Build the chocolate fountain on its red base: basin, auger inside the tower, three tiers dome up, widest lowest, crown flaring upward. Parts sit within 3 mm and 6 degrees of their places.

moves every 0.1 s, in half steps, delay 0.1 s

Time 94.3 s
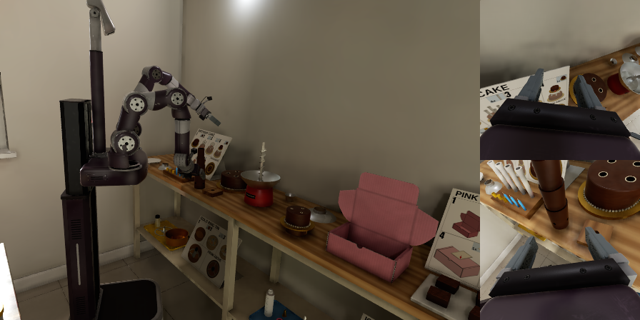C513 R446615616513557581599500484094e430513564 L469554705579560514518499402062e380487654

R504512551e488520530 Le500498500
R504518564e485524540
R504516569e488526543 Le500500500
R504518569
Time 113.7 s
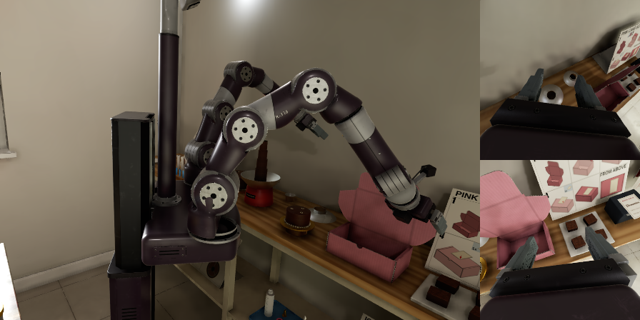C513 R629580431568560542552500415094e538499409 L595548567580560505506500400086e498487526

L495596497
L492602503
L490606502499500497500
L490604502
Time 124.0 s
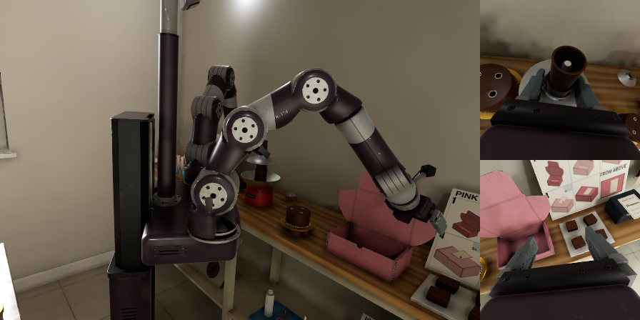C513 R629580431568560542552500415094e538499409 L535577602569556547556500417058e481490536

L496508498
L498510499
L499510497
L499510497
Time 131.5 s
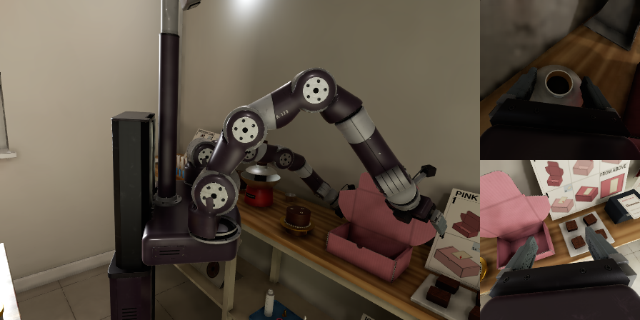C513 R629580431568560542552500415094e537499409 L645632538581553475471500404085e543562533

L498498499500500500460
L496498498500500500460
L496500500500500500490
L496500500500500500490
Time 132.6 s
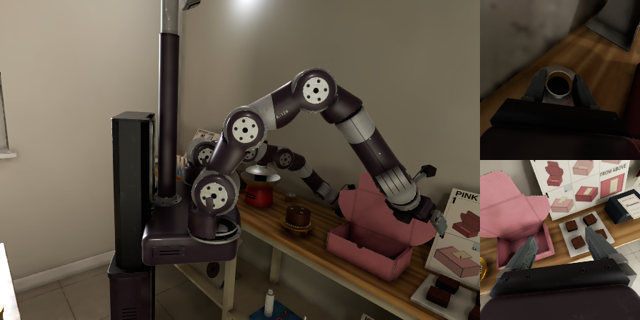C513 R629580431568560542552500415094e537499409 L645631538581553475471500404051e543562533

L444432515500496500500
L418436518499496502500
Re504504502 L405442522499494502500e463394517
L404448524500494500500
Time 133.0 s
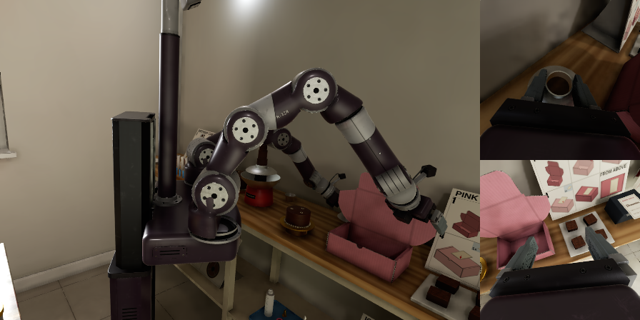C513 R629580431568560542552500415094e537499409 L629618543582553479475500403051e537537535

L406448528500492500500
L407446530499490502500
L411438532499488502500
L416432535500488500500
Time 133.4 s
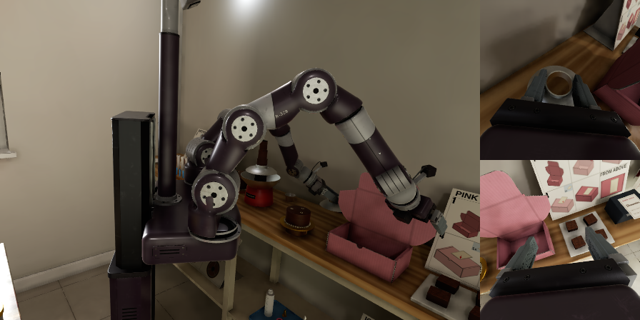C513 R629580431568560542552500415094e537499409 L612608548584553484482500402051e529524537

L423428538500486500500
L427424540500484500500
L432420543500482500500
L434416544500480500500
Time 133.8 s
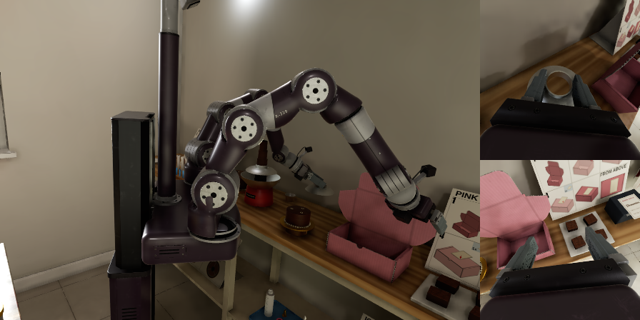C513 R629580431568560542552500415094e537499409 L596594557585552494493500400051e516509537

L438412545500480500500
L441410544500480500500
L443410548500480500500
L443410548500480500500
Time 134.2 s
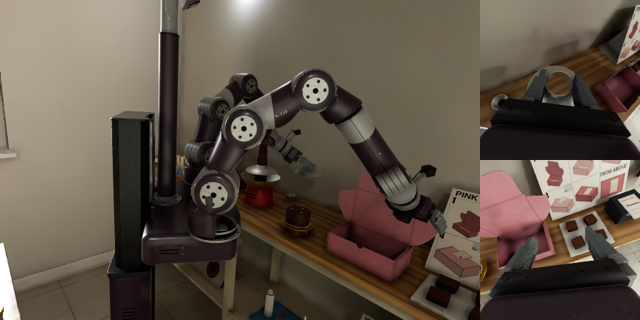C513 R629580431568560542552500415094e538499409 L583574568585552508509500400051e498493531

L441412549500478500500
L438414550500476500500
L435416551500476500500
L430422553500476500500
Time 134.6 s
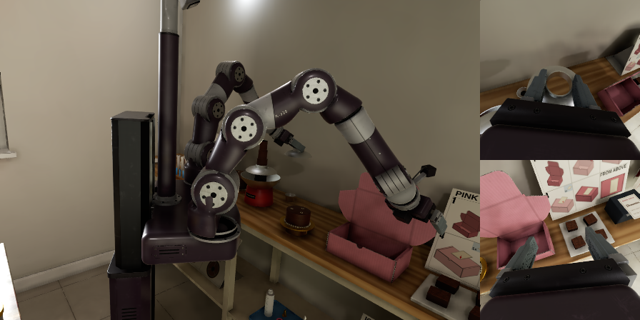C513 R629580431568560542552500415094e538499409 L572559577583552519523500403051e489486526

L424428556500474500500
L419438556500474500500
L410456556502474501500
L404472556502474501500
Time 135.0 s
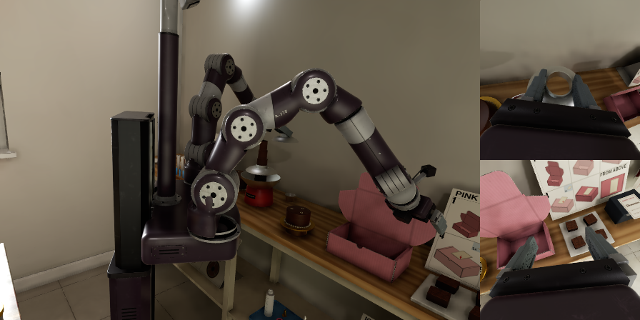C513 R629580431568560542552500415094e538499409 L554545590578552535542499409051e478481518

L402488555500476500500
L409500549500482500500
L431510537502488501500
L457514524502492501500
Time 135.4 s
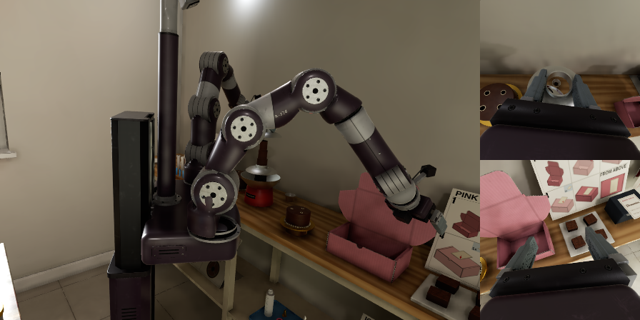C513 R629580431568560542552500415094e538499409 L537545600573552545553499415051e474480518

L479510512
L490504502
L495500497
L496500498
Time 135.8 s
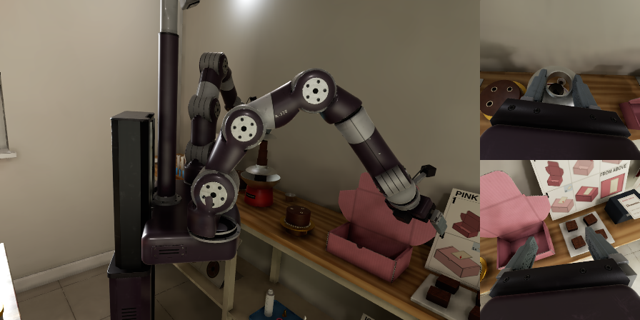C513 R629580431568560542552500415094e538499409 L535547602572552546554500416051e474481519

hold
hold
hold
L500516500
L503536504
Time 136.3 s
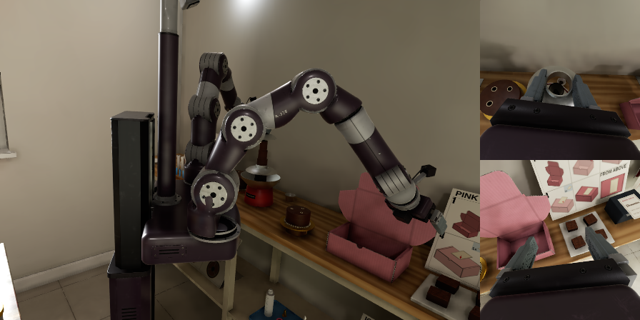C513 R629580431568560542552500415094e538499409 L535547602572552546554500416051e474481519

L501554503
L499564502
L496558498
L496544498
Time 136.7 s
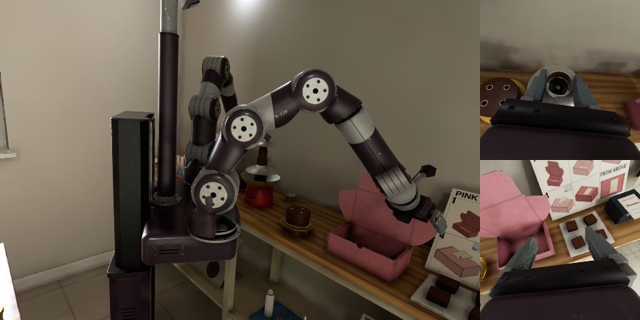C513 R629580432568560542552500415094e538499409 L535559603572552546554500416051e477485527

L497524496
L497510496
L499502497
hold
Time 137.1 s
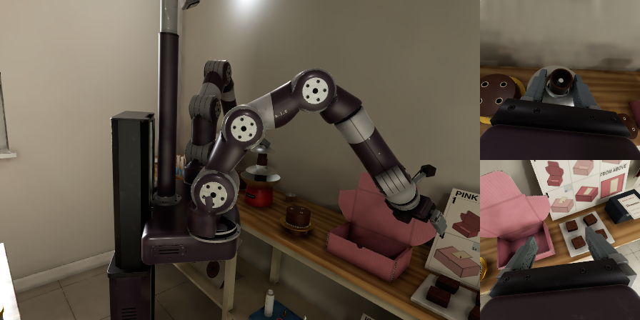C513 R629580431568560542552500415094e538499409 L535564603572552546554500416051e478486529

L498498499
hold
hold
L496500498
L497502496
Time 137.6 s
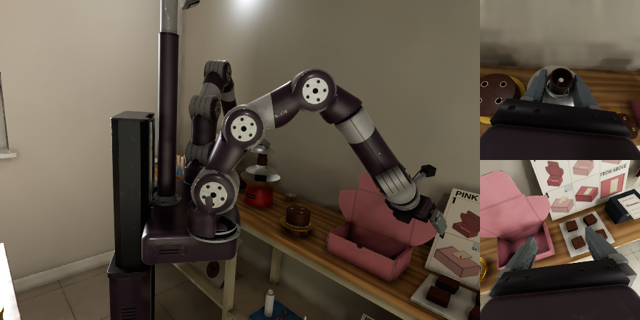C513 R629580431568560542552500415094e538499409 L535565603572552546554500416051e478486529

L497506496
L499508497
L498508499
L498508499
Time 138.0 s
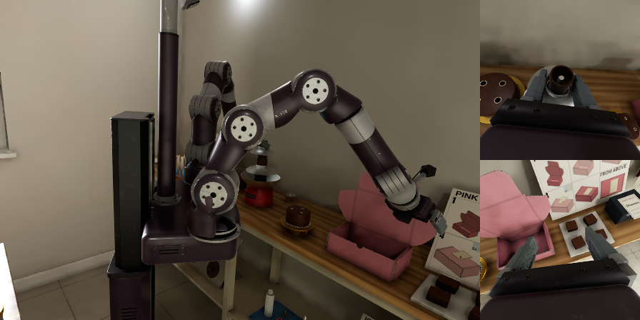C513 R629580431568560542552500415094e538499409 L535567602572552546554500416051e478487530

L496510498
L496510498
L498510499
L498510499
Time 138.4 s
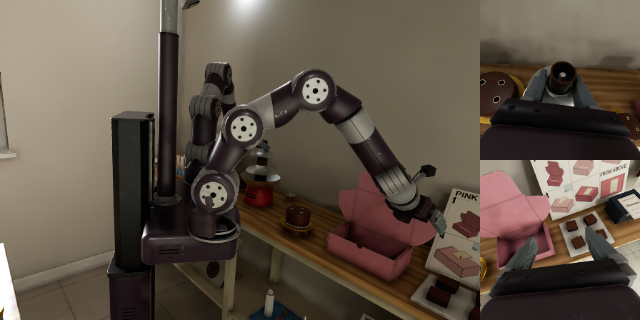C513 R629580431568560542552500415094e538499409 L535569603572552546554500416051e478488531

L498510499
L496510498
L496508498
L496508498
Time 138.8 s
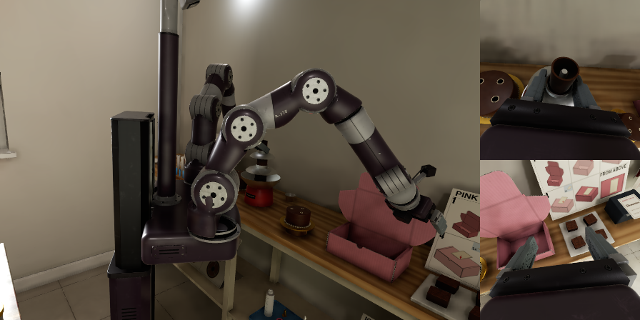C513 R629580431568560542552500415094e538499409 L535572603572552546554500416051e479489533

L499510497
L499510497
L498510499
L498510499
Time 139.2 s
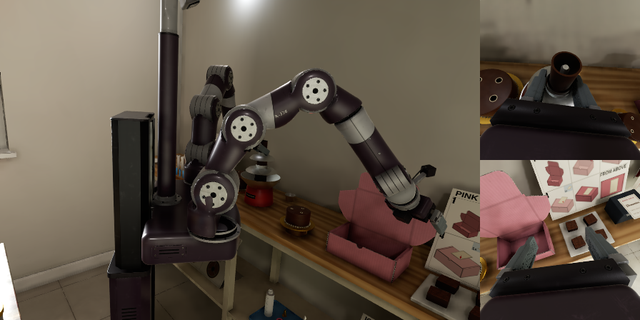C513 R629580431568560542552500415094e538499409 L535574602572552546554500416051e479490534

L498510499
L496508498
L496508498
L498508499
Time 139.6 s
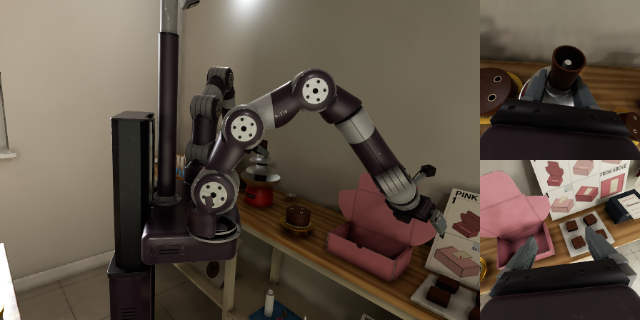C513 R629580431568560542552500415094e538499409 L535576602572552546554500416051e480491535

hold
hold
L497500496499500502535
hold
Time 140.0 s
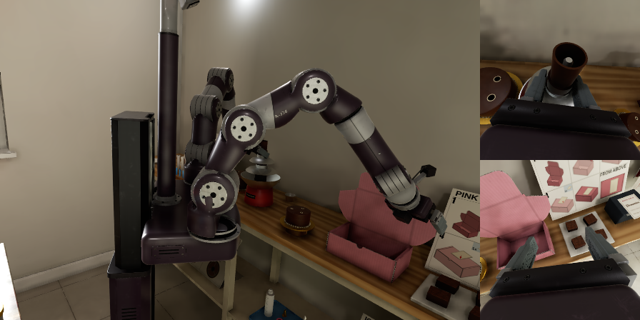C513 R629580431568560542552500415094e538499409 L535577602571553546554500416059e480492536

L498500499
hold
hold
hold
R472498480500502500500 L477482484501500498500
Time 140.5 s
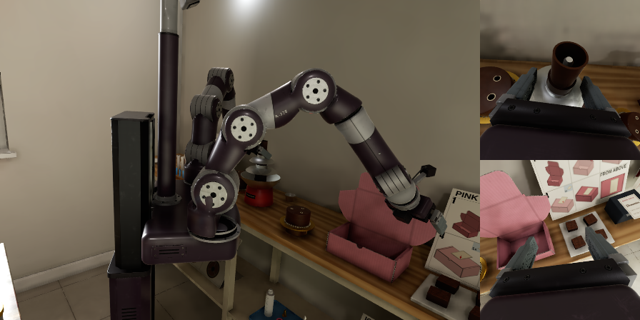C513 R629580431568560542552500415094e538499409 L535577603571553546554500416086e480492536

R446498460500506500500 L453468473502498496500
R422496442500510500500 L428460474501494498500
R413498436500514500500 L413464487497488501500
R413500436500516500500 L411472519496478503500
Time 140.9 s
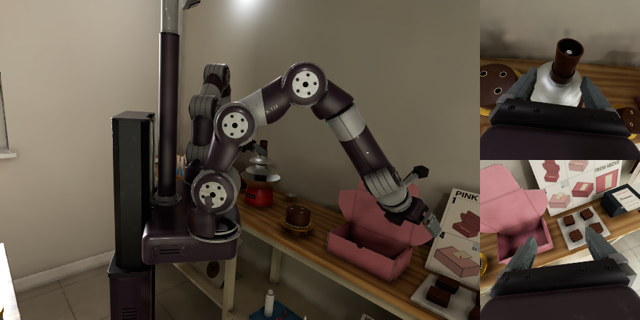C513 R617580423570560538548500412094e527494406 L524572599571552548557500418086e473487527

R420502441500514500500 L416480553496472505500
R440502455499510502500 L430486579495470506500
R460502472499506502500 L448488593496472505500
R478502485499504502500 L470492599496480505500
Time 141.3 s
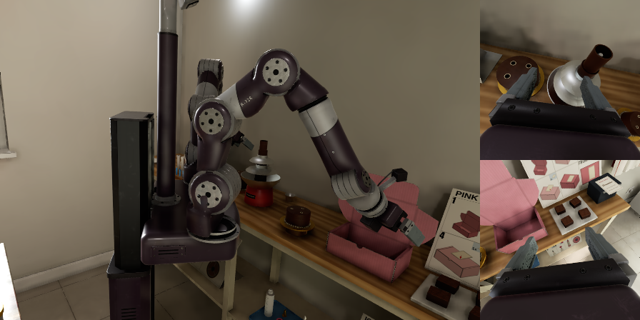C513 R603580413574559532540500408094e518492404 L510568608561555557569499428086e471486528

R489500490 L487494600497486505500
R495498496 L497496597497490505500
L505496585
L506496561499496502500
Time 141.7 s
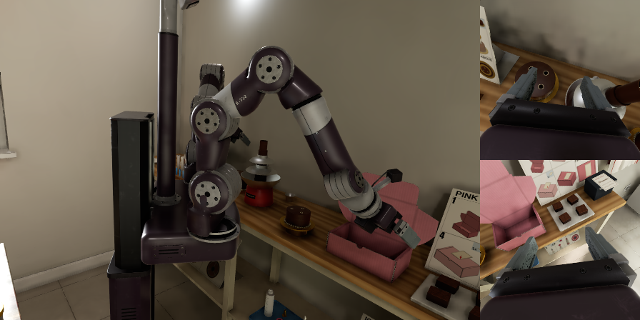C513 R600580411574560531539500408094e516491404 L507568629552559561576499435086e472489540

R499500497 L505496540
L501496521
L500496509
hold
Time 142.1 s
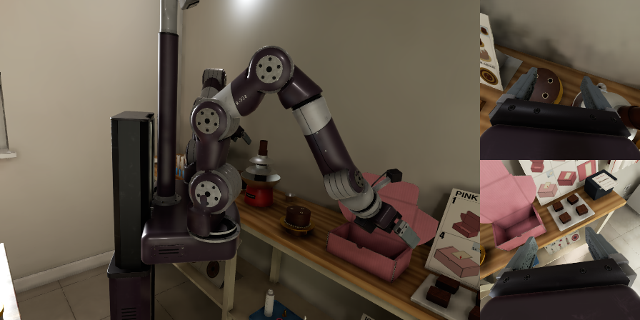C513 R600580411574560531539500408094e516491404 L508568639551560562577500437086e473493547

hold
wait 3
R501500498 L499498497
hold
hold
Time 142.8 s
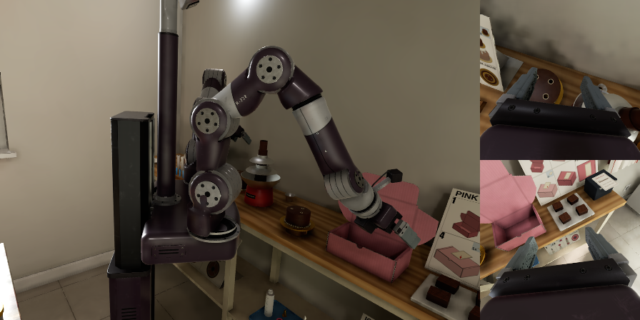C513 R600580411574560531538500408094e516491404 L508568639551560562577500437086e473493547

hold
B499504504
B497515515
B494530531
B490544545
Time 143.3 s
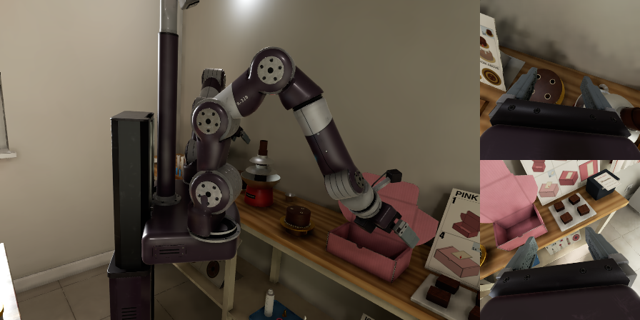C513 R600581417573560533541501409094e516491412 L502566642549560564579501439086e467493553

B487553555
B486556558
B487553555
B489545547
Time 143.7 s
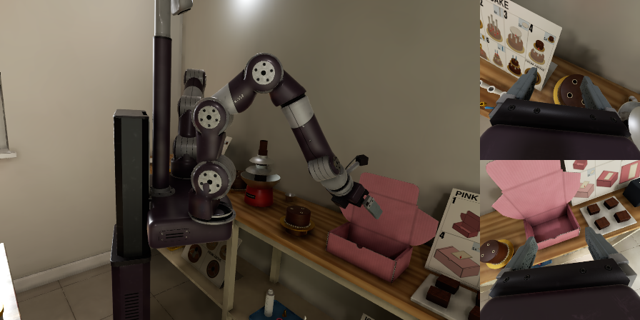C513 R593580461567560544555500416094e511491441 L461568668539560570588500452086e440493572

B492533535
B496517519
B499510511
B501517517
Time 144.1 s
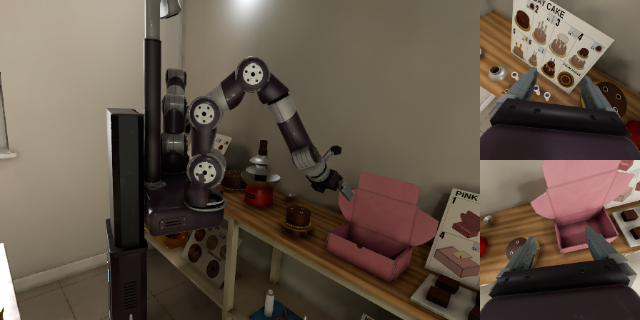C513 R586580482563560549562499421094e508491453 L437568677533560573592499460086e428492578

B502532532
B503546546
B502555554
B502557556
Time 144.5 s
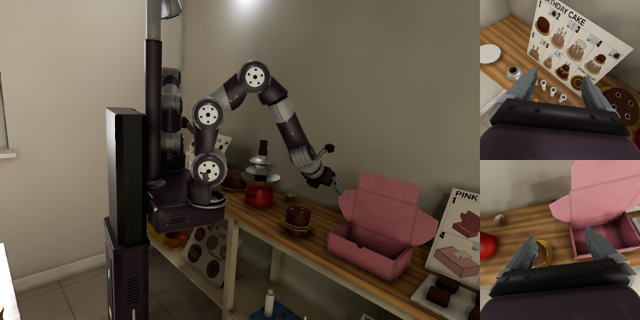C513 R581580509557560556570500428094e504491477 L413567688524560576595500470086e409493592

B502553554
B502544545
B501533534
B500517517
